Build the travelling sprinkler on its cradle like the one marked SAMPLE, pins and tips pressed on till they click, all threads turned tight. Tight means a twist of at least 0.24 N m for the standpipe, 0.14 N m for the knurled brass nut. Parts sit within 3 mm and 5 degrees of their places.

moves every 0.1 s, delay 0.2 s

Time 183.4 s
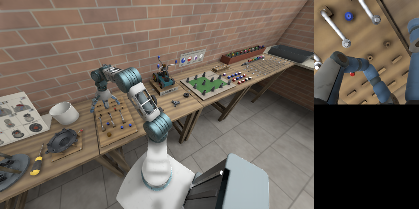C547 R406652385485598489442500582000t500493653i598500656m500505652r403500655e471570352 E446546

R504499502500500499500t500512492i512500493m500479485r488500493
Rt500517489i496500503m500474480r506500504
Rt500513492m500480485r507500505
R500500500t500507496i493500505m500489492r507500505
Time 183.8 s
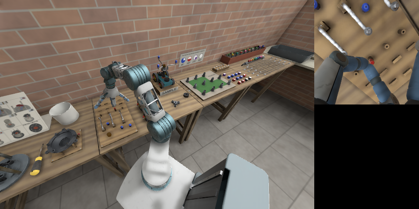C547 R417650388484598489447501585000t500491654i617500644m500505653r383500644e479567351 E446546

R500500500t500500499i493500505m500498498r507500505
Rt500494502i493500505m500507502r507500504
Ri498500501m500507503r506500503
Rt500496502i505500496r500500499
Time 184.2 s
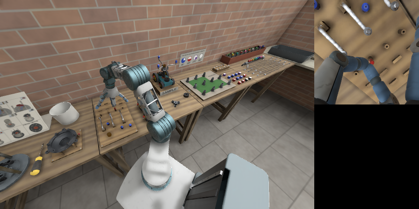C547 R417650388485598489447501585000t500491654i609500650m500505653r392500650e479567351 E446546

Rt500506497i509500493m500492495r496500498
Rt500516491m500477485r496500498
Rt500520487i503500498m500471478r501500501
Rt500514491i497500502m500479484r505500503
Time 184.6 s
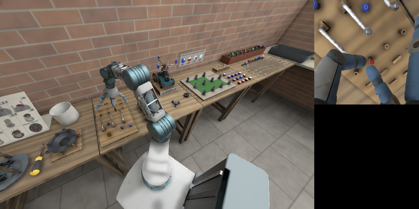C547 R417650388485598489447501585004t500487655i610500650m500510654r395500652e479567351 E446546

Rt500507496i492500505m500488492r508500504
Rt500501499m500497497r508500504
Rt500495502i493500505m500505502r508500504
Rt500493503i494500503m500509504r504500502
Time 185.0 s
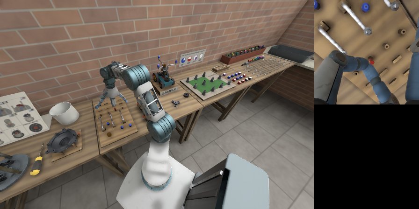C547 R417650388485598489447501585000t500491653i610500649m500504651r397500654e479567351 E446546

Ri500500499r497500498
Rt500506497i506500496m500492495r490500495
Rt500518490i503500498m500476483r492500495
Rt500520488i497500501m500471479r498500499
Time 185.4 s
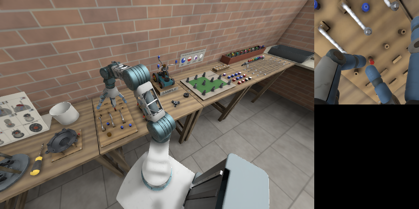C547 R417650388485598489447501585007t500485655i603500654m500511654r403500656e479567351 E446546

Ri495500503m500479484r502500501
Rt500508495i492500504m500487491r508500504
Rt500502499i492500504m500495497r508500504
Rt500496502i492500504m500504502r508500504
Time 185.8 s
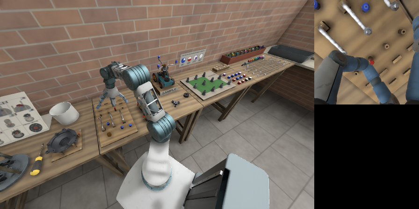C547 R417650388485598489447501585000t500491652i604500653m500504650r397500653e479567351 E446546

Rt500493504i493500503m500510505r506500503
Ri502500499m500509504r497500498
Rt500501499i510500495m500499499r489500494
Rt500513492i512500494m500482489r488500493
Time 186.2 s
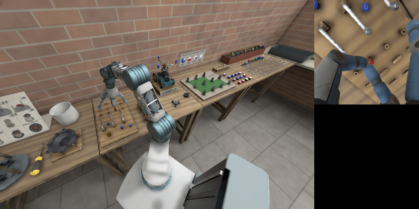C547 R417650388485598489447501585001t500487655i595500657m500507652r406500658e479567351 E446546

Rt500521487i506500497m500470479r494500497
Ri499500500m500476483r501500501
Rt500509495i492500504m500487491r507500504
Rt500503499m500496497r508500504
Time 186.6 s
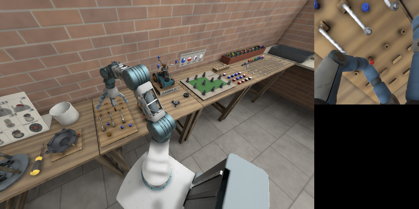C547 R417650388485598489447501585000t500491652i605500652m500504650r396500652e479567351 E446546

Rt500497502i492500504m500504502r508500504
Rt500493504i493500503m500510505r507500503
Ri502500499r498500499
Rt500501499i510500495m500499499r490500495
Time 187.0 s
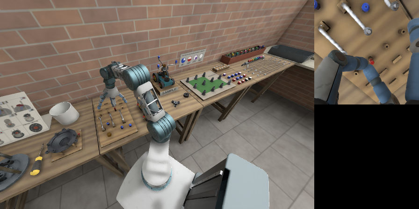C547 R417650388485598489447501585000t500490653i597500656m500505651r403500656e479567351 E446546

Rt500513492i512500494m500482489r488500494
Rt500521486i506500497m500470478r494500497
Rt500516489i499500500m500476482r501500500
Rt500509495i492500504m500487491r508500504
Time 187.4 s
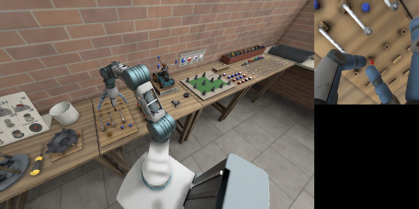C547 R417650388485598489447501585000t500489654i602500654m500507652r398500654e479567351 E446546

Rt500503499m500495497
Rt500497502i492500504m500504502r508500504
Rt500493504i493500503m500510505r507500503
Ri503500499m500509504r497500499
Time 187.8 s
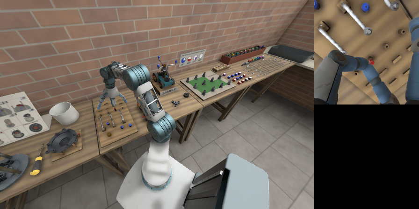C547 R417650388485598489447501585000t500490653i599500655m500504651r401500655e479567351 E446546

Rt500501500i511500495m500499500r489500495
Rt500513493i512500494m500482489r488500494
Rt500521486i506500497m500470478r494500497
Rt500517489i500500499m500476482r500500499
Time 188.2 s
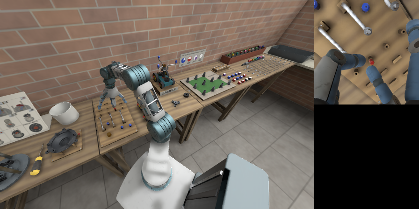C547 R417650388485598489447501585008t500484656i596500657m500512654r404500657e479567351 E446546

Rt500509495i493500504m500487491r507500504
Rt500502499i492500504m500495497r508500504
Rt500496502i492500504m500504502r508500504
Rt500493503m500510504
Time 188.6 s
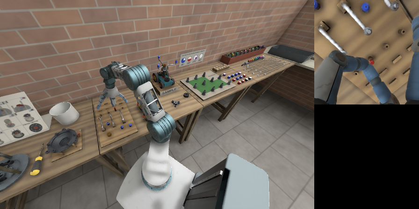C547 R417650388485598489447501585000t500491653i603500653m500504650r397500653e479567351 E446546

Ri502500499m500509504r498500499
Rt500501499i509500495m500499499r491500495
Rt500513493i511500494m500482490r489500494
Rt500521487i506500497m500471479r494500497
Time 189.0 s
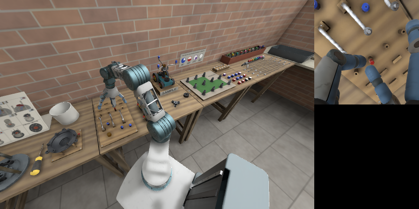C547 R417650388485598489447501585007t500485656i596500657m500511654r404500657e479567351 E446546

Ri499500501m500476483r501500501
Rt500509495i492500504m500487491r508500504
Rt500503499m500495497
Rt500497501i493500504m500503501r507500504
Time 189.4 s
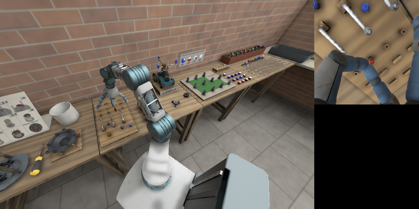C547 R417650388485598489447501585000t500491652i604500652m500504650r396500652e479567351 E446546

R499499498500498500500t500494502i499500500m500507503r501500500
R497497495501494500500t500482503i513500493m500521505r487500493
R492495490503488500500t500473504i524500484m500532506r476500484
R488492484504480501500t500475502m500531504
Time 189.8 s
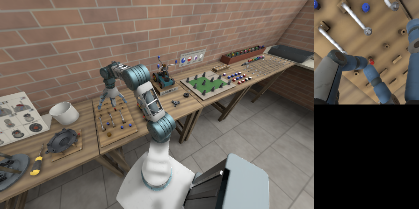C547 R417650388485598489447501585000t500488654i597500657m500507652r403500657e479567351 E446546

R485489479505474501500t500485501i514500490m500520502r484500488
R484488476505471500500i508500493
R483487474505470500500t500499500i505500496m500502500r495500496
R482488474505470500500
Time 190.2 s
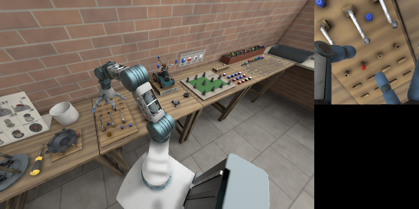C547 R412646382486599491426496567059t500460657i619500642m500538657r381500642e477566347 E446546

R482490476505469500500t500501500
R480492476505468500500
R479495477505468500500
R478498478504469499500t500501500m500499500e483507493
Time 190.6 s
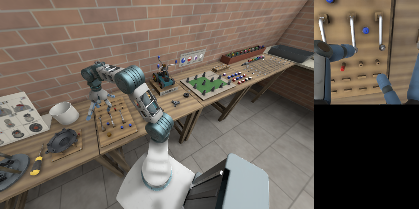C547 R405641371490599493404492527063t500459657i624500639m500541657r376500638e473565342 E446546

R476501480504469499500e479511495
R474505482504469499500
R473509483503469499500
R472513485503470499500
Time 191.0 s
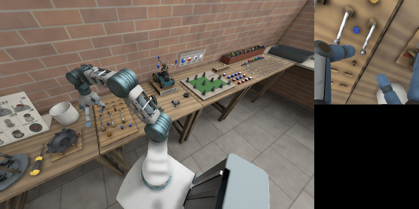C547 R396640362493600495402493480061t500460657i624500638m500540657r376500638e466567339 E446546

R472516487503470499500
R471518487503470499500
R472517488502472499500
R474516489502475499500
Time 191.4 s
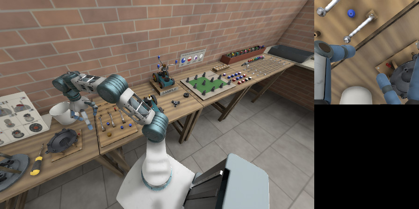C547 R384645355497600497421496438060t500461657i624500638m500540657r376500638e455573336 E446546

R480513492502480499500
R487509495501487499500
R493504498501493500500
R498501499
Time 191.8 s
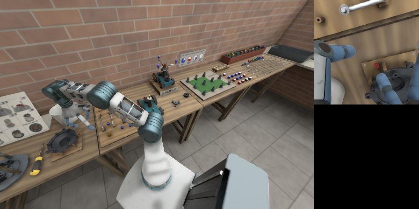C547 R374652351500600499447499415060t500461657i624500638m500540657r376500638e443579334 E446546

hold
hold
hold
Rt500505501i495500504m500499501r506500505
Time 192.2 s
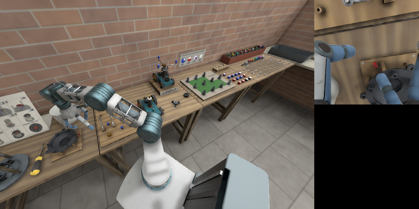C547 R372653350500600500455500411060t500461657i624500638m500540657r376500638e441580333 E446546

Rt500523502i476500517m500495505r524500518
Rt500545497i436500530m500491508r565500530
Rt500560484i422500526m500488509r578500526
Rt500547482i429500514m500489505r571500514
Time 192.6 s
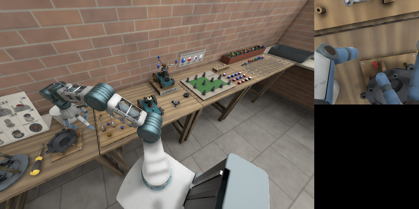C547 R372653350500600500455500411045t500473660i612500648m500538660r388500648e441580333 E446546

Rm500493502
Rm500497500
Rt500506496i487500498r512500498
Rt500499501i488500492m500485492r519500490
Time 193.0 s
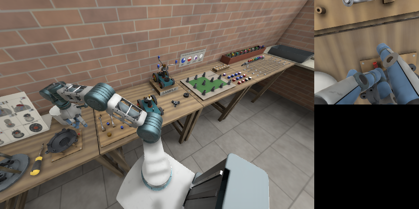C547 R372653350500600500455500411000t500522647i536500669m500533668r464500669e441580333 E446546

Rt500490505i484500477m500487477r513500477
Rt500483508i493500462m500489465r506500462
Rt500479509i499500466m500493462r498500467
Rt500482508i504500476m500492470
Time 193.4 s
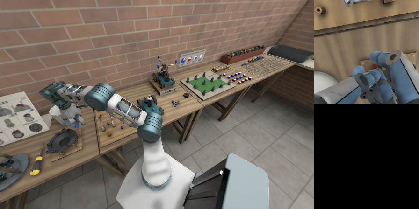C547 R372653350500600500455500411000t500520648i518500657m500529660r483500656e441580333 E446546

Rt500491503i503500488r497500491
Rt500496501i502500494m500500493r497500497
Rt500496501i499500498m500498499r501500497
Rt500490501i492500503m500493503r508500503
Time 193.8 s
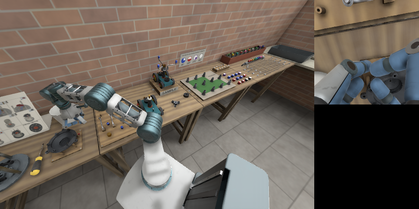C547 R372653350500600500455500411002t500501657i520500627m500522627r480500629e441580333 E446546

Rt500491500i492500503m500505507r494500507
Rt500494500i492500502m500513509r489500508
Ri491500499m500516509r485500509
Ri490500497m500517508r489500507
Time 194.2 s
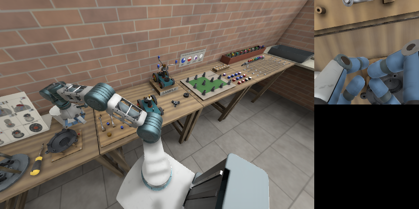C547 R372653350500600500455500411010t500491657i514500628m500521630r480500632e441580333 E446546

Ri490500496m500518507r493500506
Ri490500494m500518505r494500506
Ri490500493m500519504r495500505
Ri490500493m500516503r494500505
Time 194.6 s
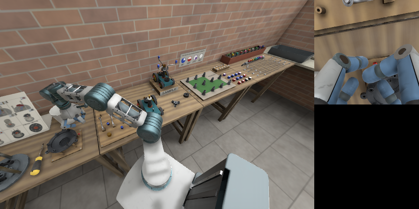C547 R372653350500600500455500411032t500491657i503500625m500542640r467500640e441580333 E446546

Ri491500492m500512503r494500505
Ri491500492m500509503r494500505
Ri491500492m500507503r494500504
Ri492500491m500507503r494500504
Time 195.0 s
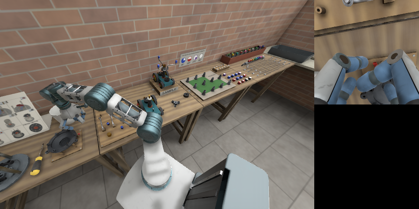C547 R372653350500600500455500411050t500491657i492500617m500560644r460500647e441580333 E446546

R500501500i492500491m500507503r493500504
R499502499499500501500i493500490m500507502r493500504
R498504498497501503500i493500490m500508502r493500503
R497507497495501505500m500508502r493500503
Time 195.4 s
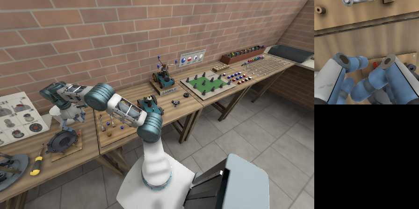C547 R372654350500600500455500411058t500491657i482500607m500568648r452500652e441580333 E446546

R496509495494501507500m500508501r493500503e508504511
R495511493493502508500m500508501r493500503
R495512493491502508500m500508501r493500502
R495512493491502508500m500508501
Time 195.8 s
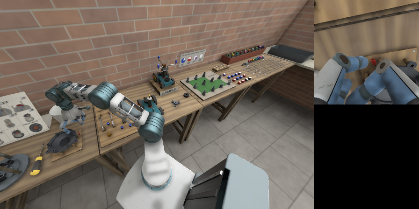C547 R370657348492599493454490412067t500491657i477500599m500577650r444500655e444581336 E446546

R494512494491502508500m500508500r497500501
R495511493491502509500m500508500
R495512494492502508500m500508500
R495510495493502507500m500508499
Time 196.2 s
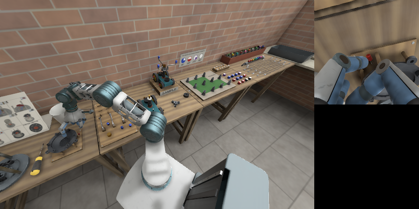C547 R367662345480596482453474415077t500491657i477500598m500587651r438500657e446582340 E446546

R496508495494501505500m500508499
R498505497496500504500m500508498
Rm500508498
Rm500507498
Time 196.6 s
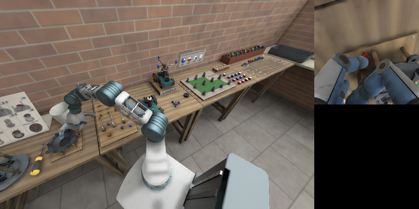C547 R365666342472592473454462419086t500491657i477500598m500596650r438500658e448584343 E446546

Rm500507498
Rm500507498
R500500500m500507497
R498501499m500507497
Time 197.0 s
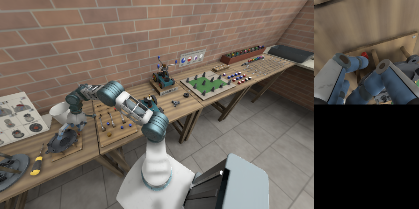C547 R365666342470591472455461420094t500491657i477500598m500604648r438500658e448584344 E446546

R496503497m500507497
R495505495m500507497
R495505495m500507497
R494505494m500507496
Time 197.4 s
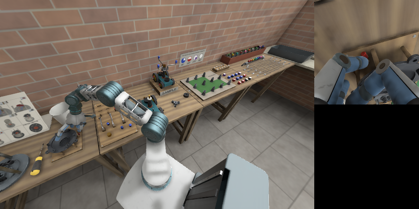C547 R364667341470591472455461420103t500491657i477500598m500612645r438500658e448585343 E446546

R493505495m500507495
R494504496m500508494
R497504498500501500500m500507495
R499503498
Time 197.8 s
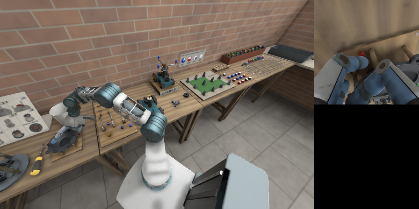C547 R361669339471591472455461420111t500491657i477500598m500620640r438500658e445586342 E446546

hold
hold
hold
Rm500500499
R499500501
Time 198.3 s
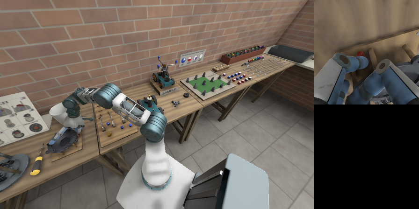C547 R361670338470591473454461420117t500491657i477500598m500626636r438500658e444587342 E446546

R499501501
hold
hold
R500500500
R500501500
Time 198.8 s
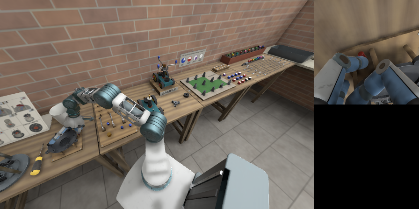C547 R360670338470591473454461420117t500491657i477500598m500627636r438500658e444587342 E446546

hold
hold
R501500500
R502501501
R502501502t500499501
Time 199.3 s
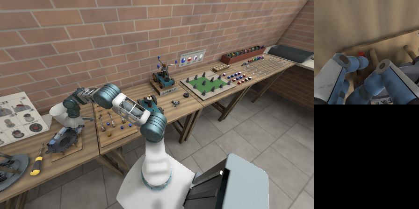C547 R360671338470591473454461420117t500491657i477500598m500627636r438500658e444587342 E446546

R503501503t500498501
R503501503
R503501502t500496502
R503501502t500495502
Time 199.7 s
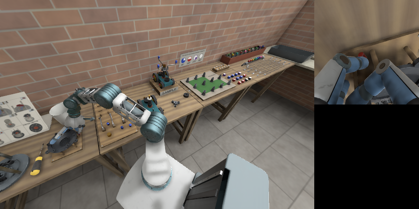C547 R361671339470591473454461420116t500492657i477500598m500627636r438500658e445587342 E446546

R503501502t500494502
R502501502t500494502
R502502501
R501502501
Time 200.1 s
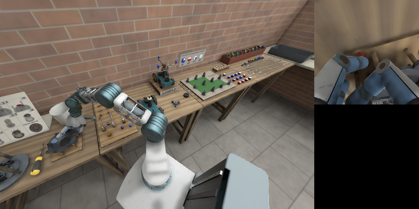C547 R362671340470591473454461420117t500490657i477500598m500627636r438500658e446587343 E446546

Rt500497502
Rt500497503
Rt500498503
hold
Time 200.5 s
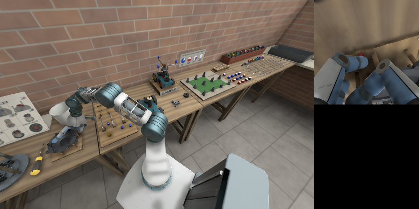C547 R363671340470591473454461420118t500490657i477500598m500627636r438500658e446586343 E446546

R501502501
R502502501t500496501
R503501502t500494500
R503501503t500493499
R503501502t500493499
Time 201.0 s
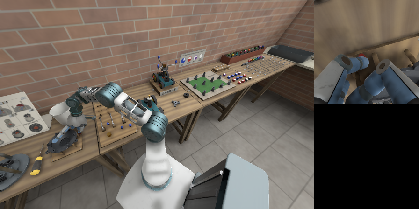C547 R363671341470591473454461420116t500492658i477500598m500627636r438500658e446586343 E446546

R503501502t500496500
R503501502t500500501
R502501502t500504501
R502500502t500505501
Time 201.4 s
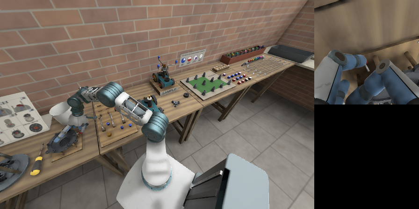C547 R365671342470591473454461420122t500485657i477500598m500627636r438500658e447586344 E446546

R502501501t500504500
R502501501
R502501502
R502501502
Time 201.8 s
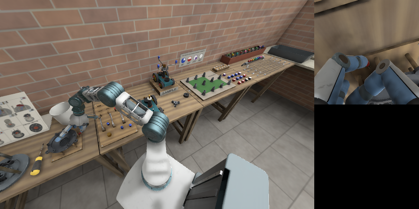C547 R366671343470591473454461420118t500490658i477500598m500627636r438500658e448586344 E446546

R502501502
R502501502
R502501502
R503501502
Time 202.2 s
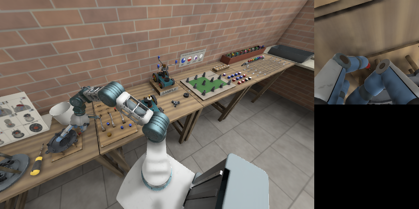C547 R366672343470591473454461420117t500490658i477500598m500627636r438500658e449586344 E446546

R502501501
R502501502
R503501502
R503501502
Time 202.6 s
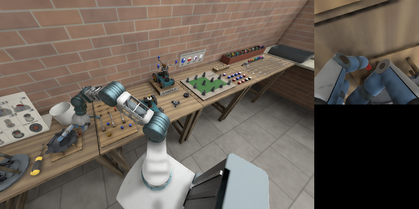C547 R367672344470591473454461420117t500490658i477500598m500627636r438500658e449586345 E446546

R503500502
R503500503
R503501503
R503501502
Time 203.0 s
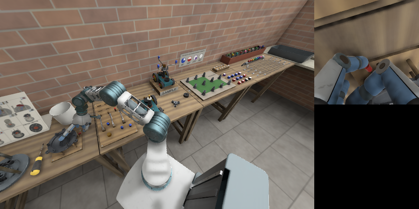C547 R369673345470591473454461420117t500490658i477500598m500627636r438500658e450586345 E446546

R503501502
hold
hold
hold
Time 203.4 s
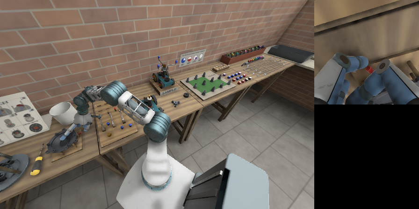C547 R370673346470591473454461420117t500490658i477500598m500627636r438500658e451586346 E446546

R500494500
R501487501
R502477503
R503472504
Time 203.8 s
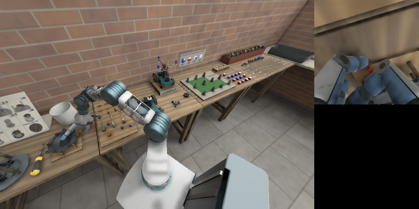C547 R370672346470591473454461420117t500490658i477500598m500627636r438500658e451585346 E446546

R503475504
R502483503
R500492501
hold
